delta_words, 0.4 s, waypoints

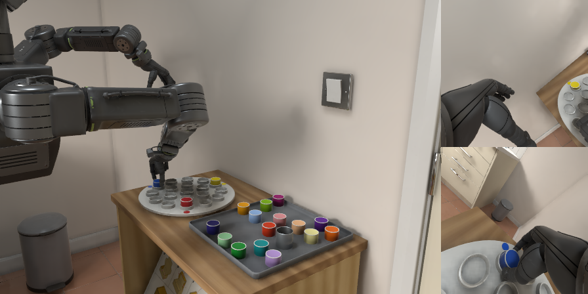R -206 447 1190, 0 100 0, -58 0 81, 18, tips 12 18 104, 12 60 105, 5 38 53, -8 35 47, -18 34 43. L -201 178 1300, 0 100 0, -82 0 -58, 81, tips 13 10 103, 18 -89 104, 3 -90 105, -11 -90 102, -24 -88 86. Base. Camera 481, 0 27 96, 100 1 0

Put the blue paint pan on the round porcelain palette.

R right 2 up 7 near 1 open 5t500497500i500504500m500500500r500500500l500500500 L right 0 tipaway 0 B500500500
